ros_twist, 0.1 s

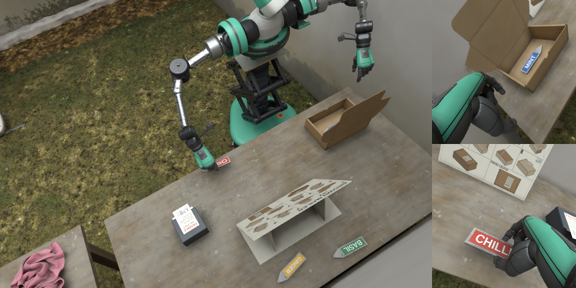R 502 -568 847, 0 26 -97, 100 -5 -1, 19, tips 15 24 124, 15 71 125, 6 45 63, -10 42 56, -22 41 51. L 485 254 952, 1 2 -100, -90 43 0, 36, tips 15 -12 124, 15 -82 126, 7 -44 74, -10 -41 66, -21 -39 60. Base. Camera 1144 -727 2049, -52 15 -84, 46 88 -13

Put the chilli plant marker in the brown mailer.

right_twist: {linear: {x: 0.030, y: 0.237, z: 0.077}, angular: {x: 0.00, y: 0.00, z: 0.00}}
right_gripper: {position: 0.004}
right_thumb: {thumb_x: 0.005, thumb_y: 0.039, thumb_z: -0.015}
right_index: {index_x: 0.011, index_y: -0.033, index_z: -0.014}
right_middle: {middle_x: 0.000, middle_y: 0.000, middle_z: 0.000}
right_ring: {ring_x: 0.001, ring_y: 0.013, ring_z: -0.001}
right_little: {little_x: 0.000, little_y: 0.000, little_z: 0.000}
left_twist: {linear: {x: 0.000, y: 0.000, z: 0.000}, angular: {x: 0.00, y: 0.00, z: 0.00}}
left_gripper: {position: 0.036}
left_thumb: {thumb_x: 0.000, thumb_y: 0.000, thumb_z: 0.000}
left_index: {index_x: 0.000, index_y: 0.000, index_z: 0.000}
left_middle: {middle_x: 0.000, middle_y: 0.000, middle_z: 0.000}
left_ring: {ring_x: 0.000, ring_y: 0.000, ring_z: 0.000}
left_little: {little_x: 0.000, little_y: 0.000, little_z: 0.000}
cmd_vel: {linear: {x: 0.000, y: 0.000}, angular: {z: 0.00}}
